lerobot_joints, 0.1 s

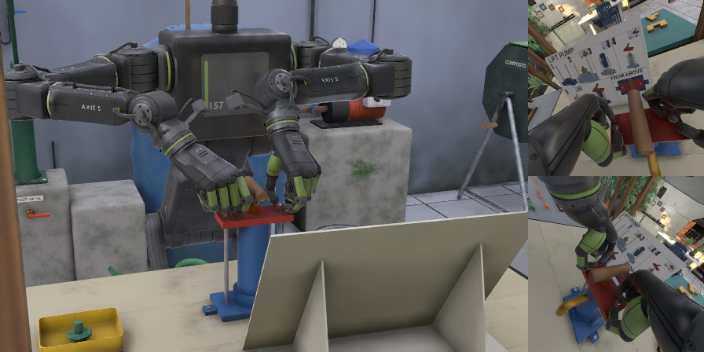R joints 89 56 -89 103 86 -46 17, 528 -164 179, 1 19 -98, 82 56 11, 9, tips 18 30 106, 18 65 108, 6 43 74, -10 41 64, -21 39 59. L joints 93 9 -91 88 59 -83 101, 533 -67 182, -1 -21 -98, -96 -26 7, 10, tips 18 -29 106, 17 -65 108, 7 -43 74, -10 -40 65, -22 -39 59. Torso joints 405. Base. Camera 1591 -519 612, -89 35 -30, 36 93 1
{"right_j1.pos": 88.9, "right_j2.pos": 56.2, "right_j3.pos": -89.4, "right_j4.pos": 103.4, "right_j5.pos": 86.2, "right_j6.pos": -45.7, "right_j7.pos": 16.8, "right_grip.pos": 9, "right_thumb_x.pos": 18.1, "right_thumb_y.pos": 30.4, "right_thumb_z.pos": 105.9, "right_index_x.pos": 17.9, "right_index_y.pos": 65.1, "right_index_z.pos": 108.1, "right_middle_x.pos": 6.2, "right_middle_y.pos": 43.5, "right_middle_z.pos": 73.8, "right_ring_x.pos": -9.6, "right_ring_y.pos": 40.9, "right_ring_z.pos": 64.4, "right_little_x.pos": -20.7, "right_little_y.pos": 38.6, "right_little_z.pos": 58.5, "left_j1.pos": 92.9, "left_j2.pos": 8.6, "left_j3.pos": -90.8, "left_j4.pos": 88.2, "left_j5.pos": 58.6, "left_j6.pos": -83.1, "left_j7.pos": 101.0, "left_grip.pos": 11, "left_thumb_x.pos": 17.7, "left_thumb_y.pos": -28.9, "left_thumb_z.pos": 106.1, "left_index_x.pos": 17.4, "left_index_y.pos": -65.1, "left_index_z.pos": 108.0, "left_middle_x.pos": 6.6, "left_middle_y.pos": -43.4, "left_middle_z.pos": 73.8, "left_ring_x.pos": -10.2, "left_ring_y.pos": -40.3, "left_ring_z.pos": 65.2, "left_little_x.pos": -21.6, "left_little_y.pos": -39.3, "left_little_z.pos": 59.2, "t1.pos": 404.8, "forward.pos": 0.0, "left.pos": 0.0, "turn_left.pos": 0.0}

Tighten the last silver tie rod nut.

{"right_j1.pos": 87.1, "right_j2.pos": 56.1, "right_j3.pos": -88.1, "right_j4.pos": 100.2, "right_j5.pos": 95.8, "right_j6.pos": -44.3, "right_j7.pos": -0.5, "right_grip.pos": 6, "right_thumb_x.pos": 17.1, "right_thumb_y.pos": 33.4, "right_thumb_z.pos": 106.9, "right_index_x.pos": 17.9, "right_index_y.pos": 60.1, "right_index_z.pos": 108.1, "right_middle_x.pos": 6.2, "right_middle_y.pos": 43.5, "right_middle_z.pos": 74.0, "right_ring_x.pos": -9.6, "right_ring_y.pos": 39.9, "right_ring_z.pos": 66.0, "right_little_x.pos": -20.9, "right_little_y.pos": 38.6, "right_little_z.pos": 60.0, "left_j1.pos": 94.5, "left_j2.pos": -1.2, "left_j3.pos": -91.6, "left_j4.pos": 74.8, "left_j5.pos": 66.5, "left_j6.pos": -97.2, "left_j7.pos": 120.3, "left_grip.pos": 6, "left_thumb_x.pos": 17.7, "left_thumb_y.pos": -33.9, "left_thumb_z.pos": 106.1, "left_index_x.pos": 18.4, "left_index_y.pos": -60.1, "left_index_z.pos": 108.0, "left_middle_x.pos": 6.6, "left_middle_y.pos": -43.5, "left_middle_z.pos": 74.1, "left_ring_x.pos": -10.3, "left_ring_y.pos": -40.3, "left_ring_z.pos": 65.5, "left_little_x.pos": -21.4, "left_little_y.pos": -39.4, "left_little_z.pos": 59.6, "t1.pos": 406.4, "forward.pos": 0.0, "left.pos": -0.1, "turn_left.pos": 0.0}
